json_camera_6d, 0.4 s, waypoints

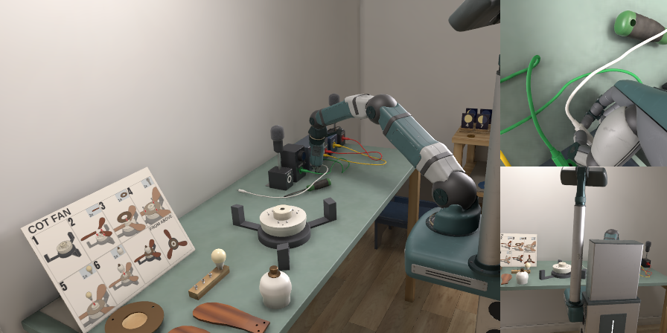R 290 -7 1908, 14 34 93, -23 93 -30, 0, tips 19 36 106, 18 57 108, 6 45 63. Base. Camera 746, -10 -93 -37
{"arm": {"position": [0.290, -0.007, 1.908], "rotation": [0.964, 0.167, -0.208, -0.226, 0.926, -0.301], "gripper": 0.000, "thumb": [0.019, 0.036, 0.106], "index": [0.018, 0.057, 0.108], "middle": [0.006, 0.045, 0.063]}, "base": [0.000, 0.000, 0.000]}

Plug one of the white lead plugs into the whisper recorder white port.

{"arm": {"position": [0.286, -0.010, 1.904], "rotation": [0.966, 0.164, -0.200, -0.220, 0.927, -0.304], "gripper": 0.000, "thumb": [0.018, 0.047, 0.100], "index": [0.020, 0.047, 0.103], "middle": [0.006, 0.045, 0.063]}, "base": [0.000, 0.000, 0.000]}
